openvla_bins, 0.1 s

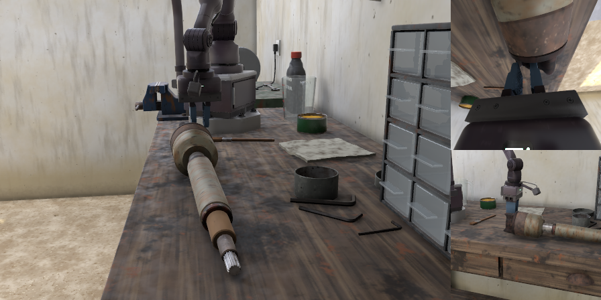R -60 -67 1025, 1 94 33, -99 6 -14, 17. Camera 1169, -2 -97 -25

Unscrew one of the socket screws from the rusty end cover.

129 129 129 126 122 145 0
